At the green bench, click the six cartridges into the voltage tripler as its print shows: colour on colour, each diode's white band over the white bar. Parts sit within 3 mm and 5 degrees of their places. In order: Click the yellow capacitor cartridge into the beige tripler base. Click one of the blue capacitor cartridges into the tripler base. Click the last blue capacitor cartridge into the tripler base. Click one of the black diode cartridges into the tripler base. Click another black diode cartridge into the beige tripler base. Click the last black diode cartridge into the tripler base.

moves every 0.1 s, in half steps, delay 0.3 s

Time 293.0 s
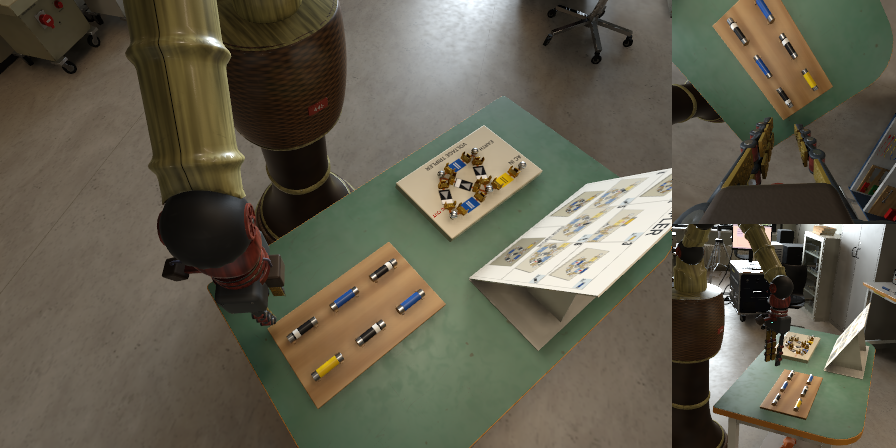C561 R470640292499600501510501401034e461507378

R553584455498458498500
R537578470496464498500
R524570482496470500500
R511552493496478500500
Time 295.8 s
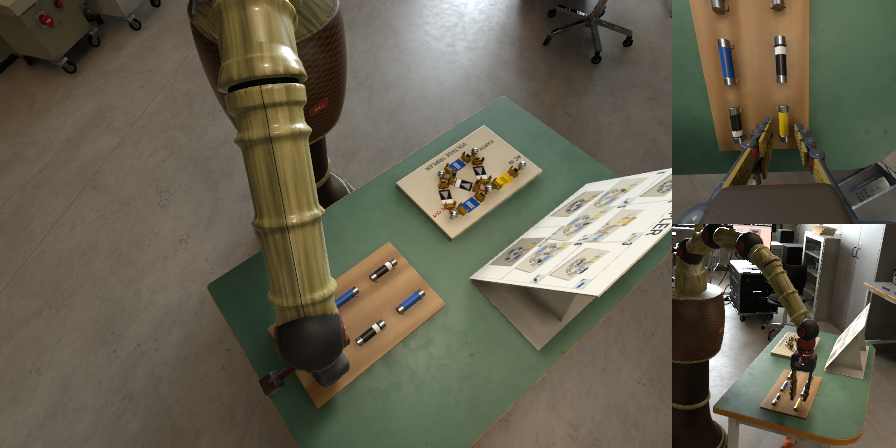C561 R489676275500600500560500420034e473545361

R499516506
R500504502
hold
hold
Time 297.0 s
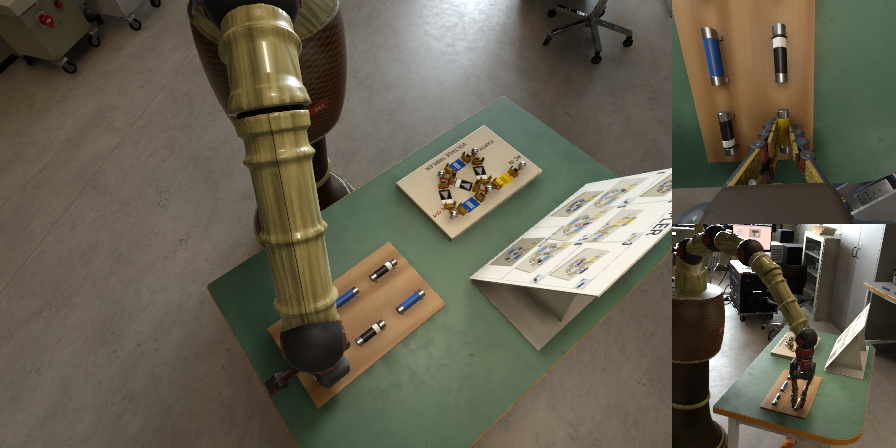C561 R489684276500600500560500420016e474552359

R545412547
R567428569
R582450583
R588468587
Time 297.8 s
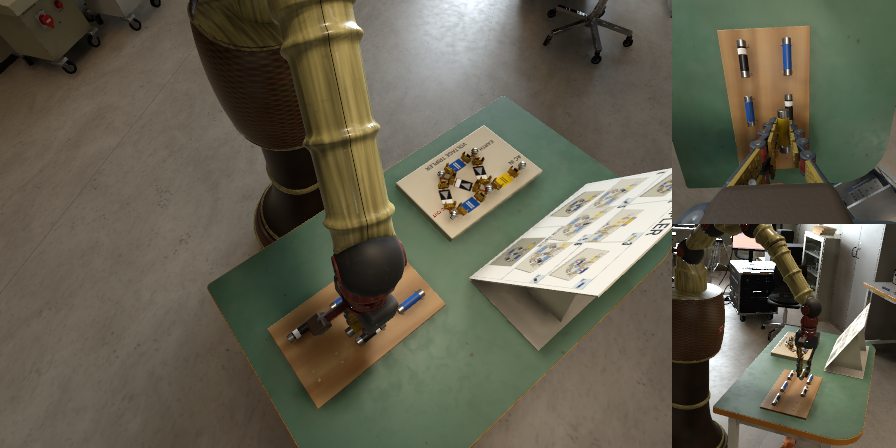C561 R509662295500600499560499420016e483526371

R589496594
R589496594
R589496590
R589496592
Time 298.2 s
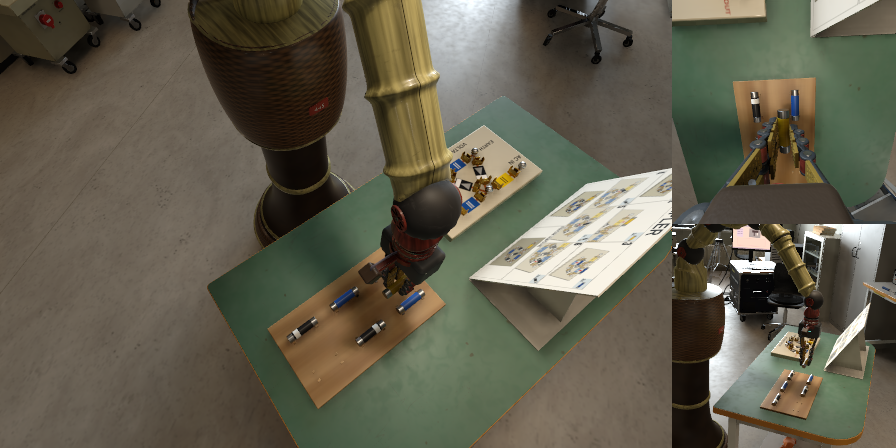C561 R527662313499600499560500420016e493519380

R587498591
R587496589
R587496589
R587498589
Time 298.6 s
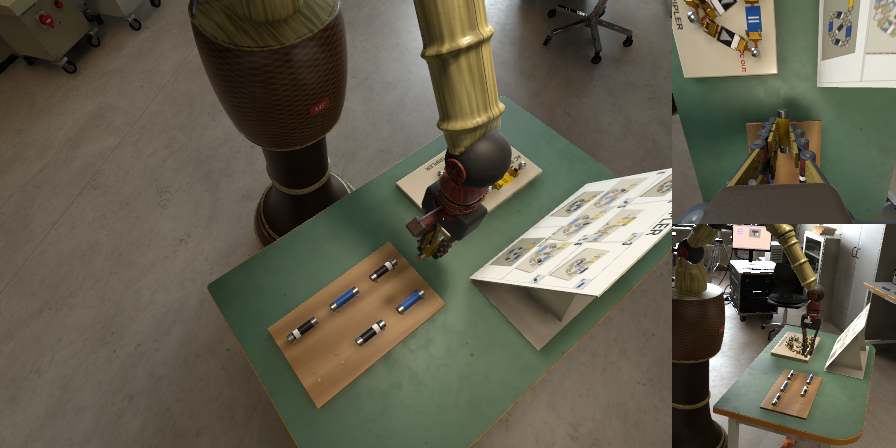C561 R546662332499600499560500420016e504515390

R587498589
R587498589
R586496587
R586498587
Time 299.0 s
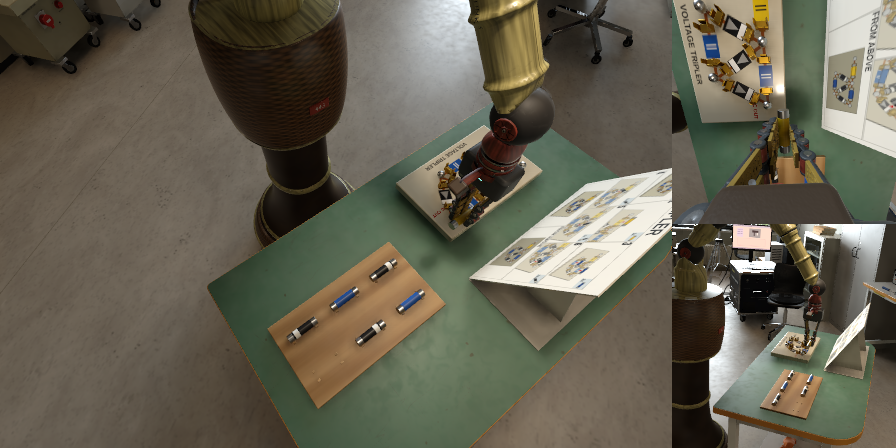C561 R564662350499600499560500420016e515514400

R584500585
R578504582
R569510573
R560514562
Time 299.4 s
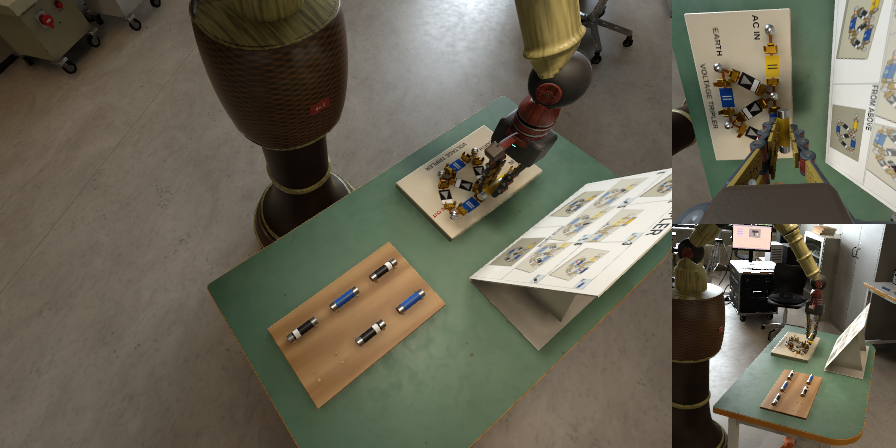C561 R582662369499600499560500420016e525514410

R543522547
R529526531
R513526513
R502520504
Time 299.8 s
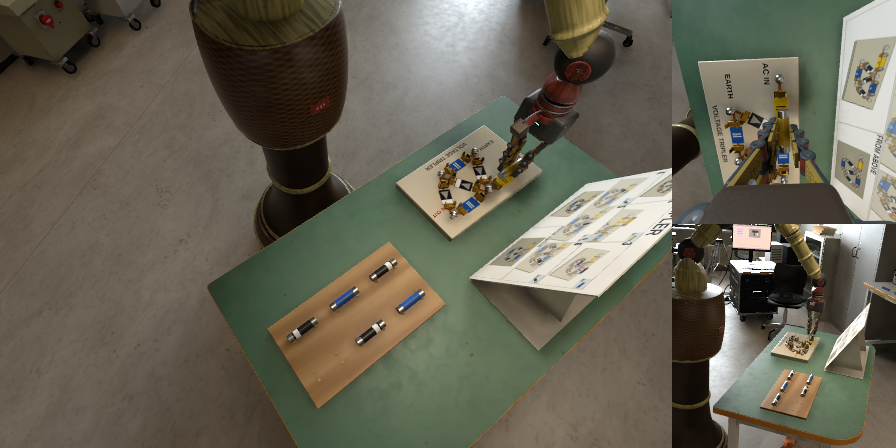C561 R596666383499600500560500420016e534518418

R496510500
R496502500
hold
hold
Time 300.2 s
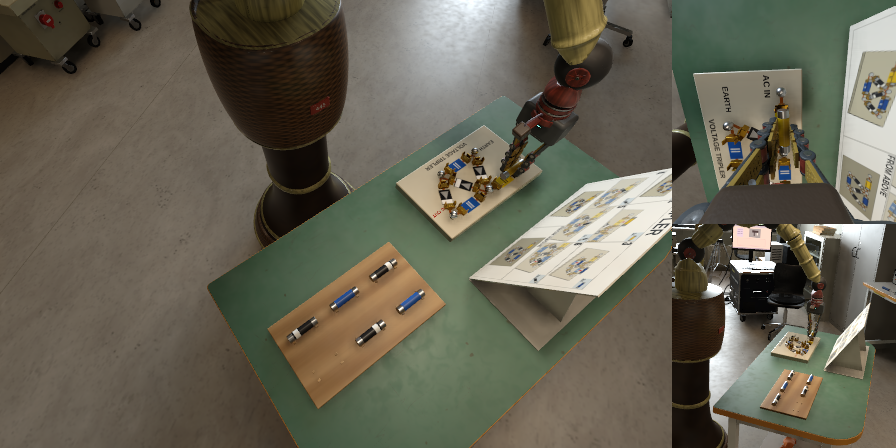C561 R599671386500600500560500420016e537523419

hold
hold
R496496498
R494496497
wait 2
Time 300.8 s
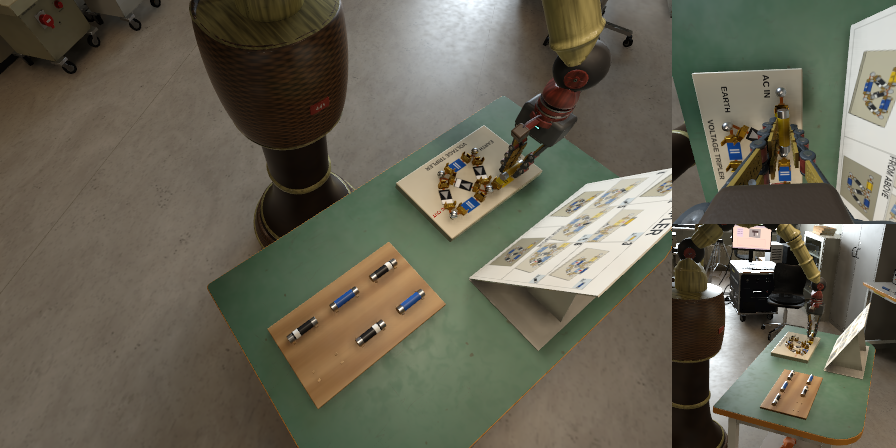C561 R599672386500600500560500420016e538524419

hold
hold
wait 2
R496502504
R495508508
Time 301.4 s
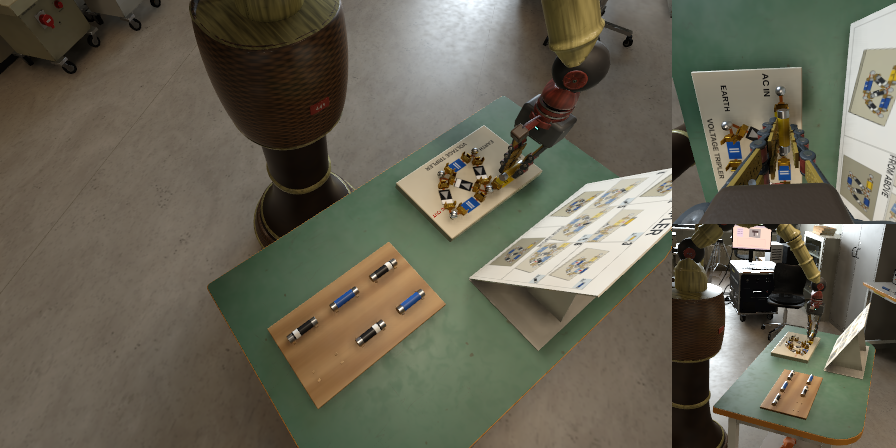C561 R599672385500600500560500420016e537523419

R495512508
R498510504
R498510500
R496510500
R496510502
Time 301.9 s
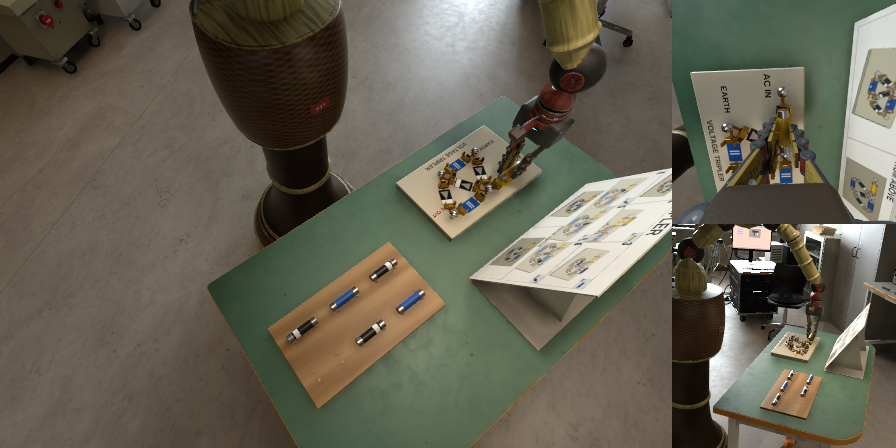C561 R599674386500600500560500420016e538525419

R496512502
R496516502
R496522500
R496522500
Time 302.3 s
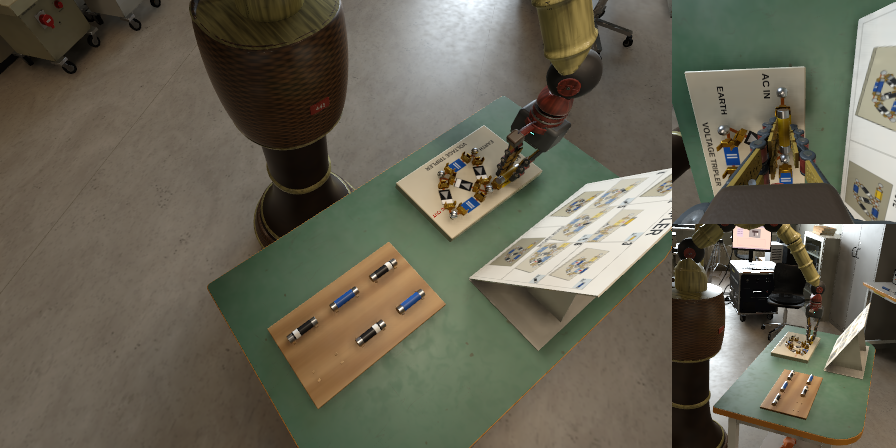C561 R599676386500600500560500420016e539527419

hold
R498508500
R498502500
R498500500
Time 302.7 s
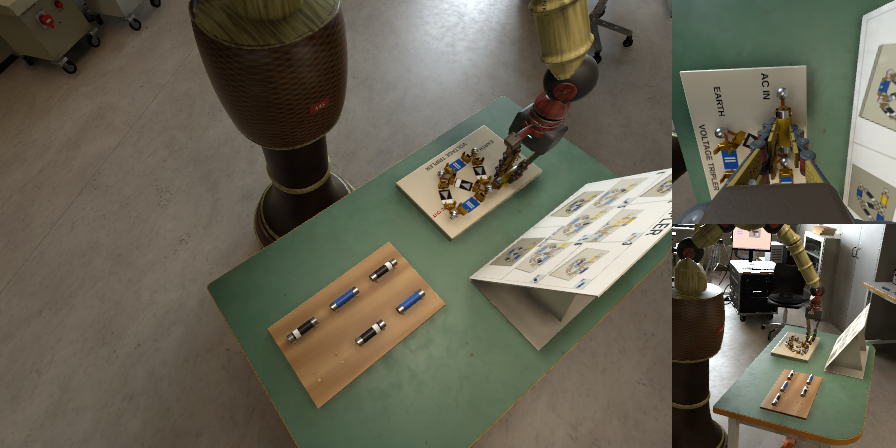C561 R599678386500600500559500420016e540529418

hold
hold
R496496502
hold
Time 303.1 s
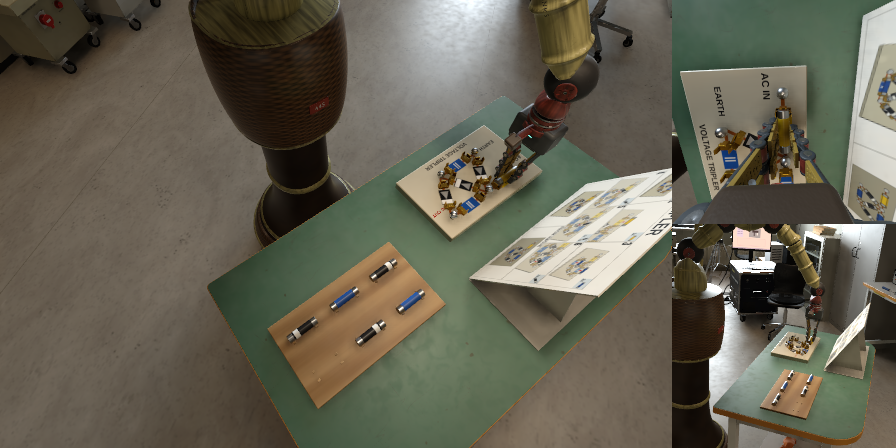C561 R599678386500600500559501420016e540529418

hold
hold
hold
hold
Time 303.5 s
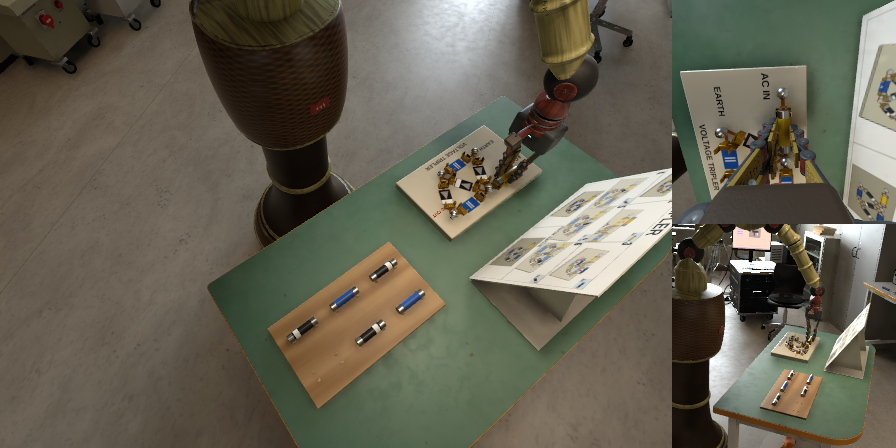C561 R599678386500600500559500420016e539528418

hold
hold
R496496502500500500510
R496496502500500500509
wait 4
R498492500500500500508
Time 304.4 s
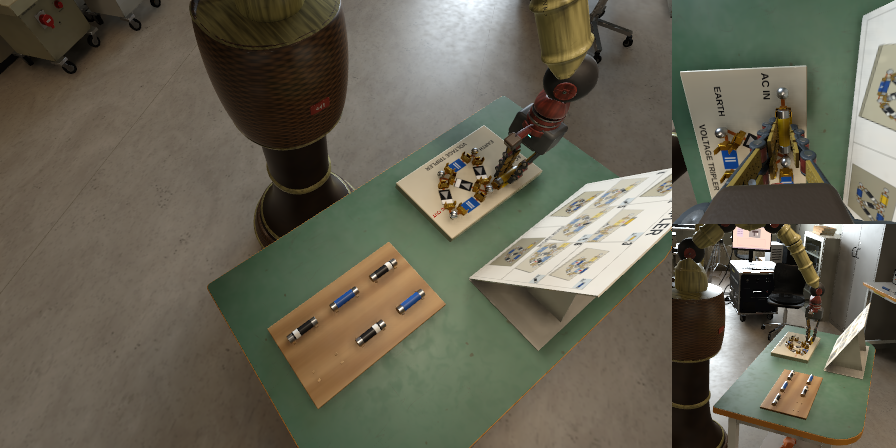C561 R599678387500600500559500420019e539528419

R498482498
R495468493
R478452478
R458446455
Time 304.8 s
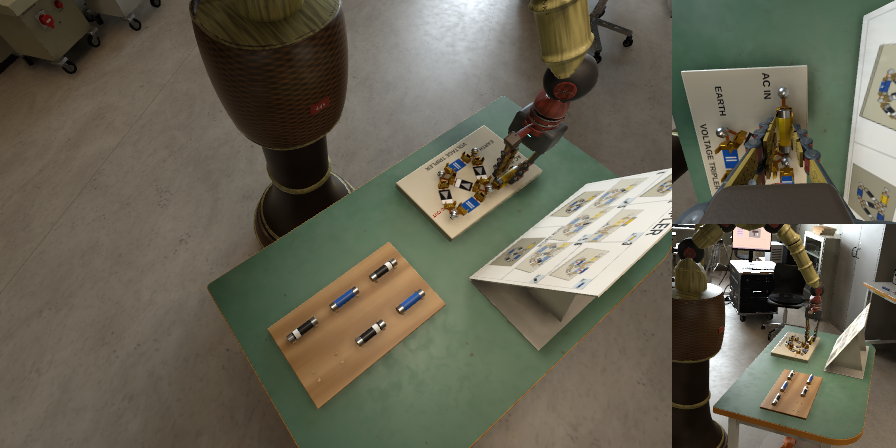C561 R599678387500600500560500420025e539528419

R439454429
R424470414
R417484407
R417490407
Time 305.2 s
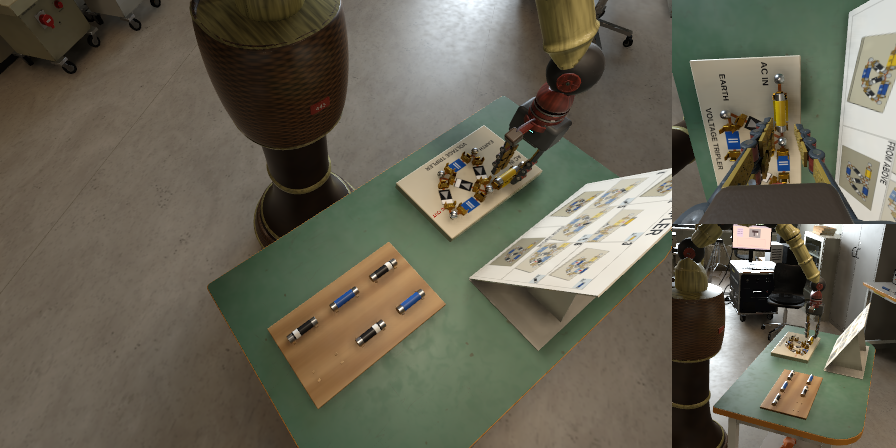C561 R594669380500600500559500420034e535521417

R417494407
R417494407
R417496405
R417496405
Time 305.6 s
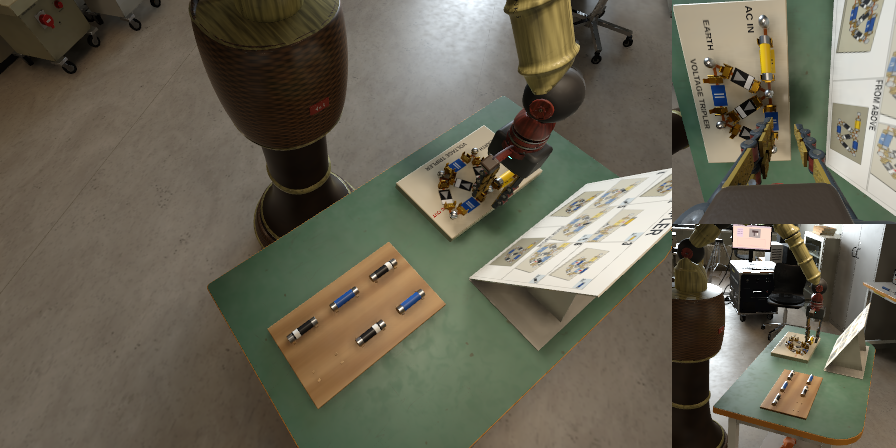C561 R577666361500600501559500420034e525518407

R415496407
R415496407498500500500
R417500405
R419506407
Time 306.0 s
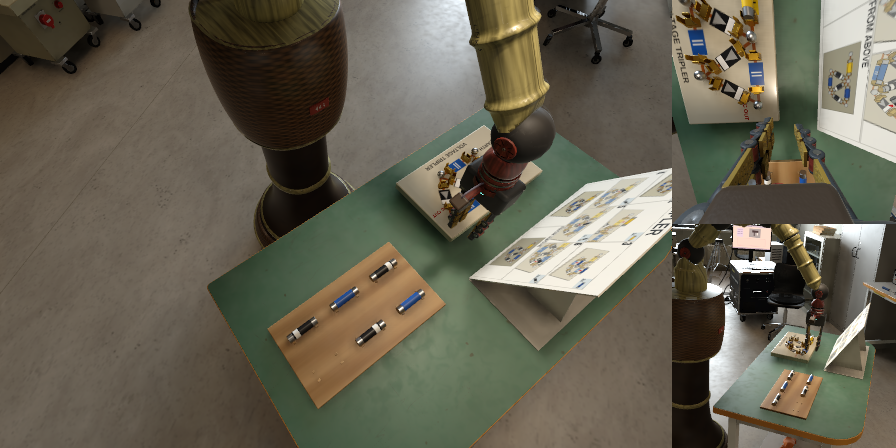C561 R561666342500600501560501420034e516519396

R423512412
R430520422
R442528436
R459534454
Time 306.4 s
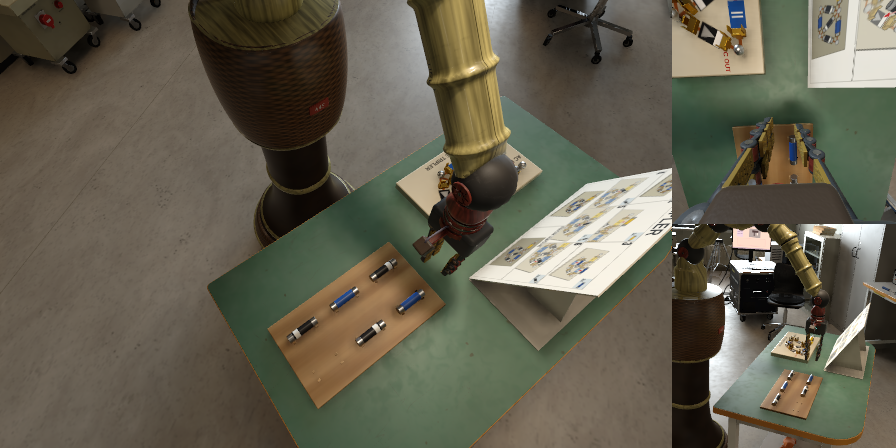C561 R545667322500600500560500420034e506522386

R474534475
R489526491
R498514498
R500506502
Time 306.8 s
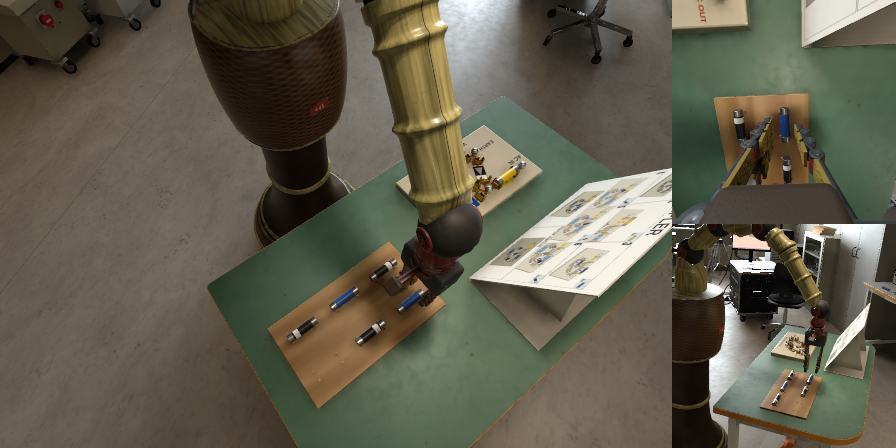C561 R534674309500600501560500420034e499530377

hold
hold
hold
hold
